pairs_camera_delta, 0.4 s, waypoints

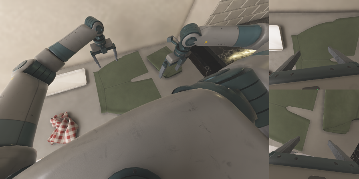R 234 -119 616, 0 43 91, 89 -42 20, 128. L -204 -209 689, 0 42 91, 89 -42 20, 128. Base. Head -28 65. Camera 686, 0 -42 -91

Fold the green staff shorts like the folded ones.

R: position x=-45 y=-60 z=+39 rotation rx=+1.5 ry=-0.3 rz=+1.2 grip=-15 | L: position x=-24 y=+2 z=+9 rotation rx=-0.2 ry=+0.4 rz=+0.9 grip=-15 | base forward=+0 left=+0 turn_left=+0.0
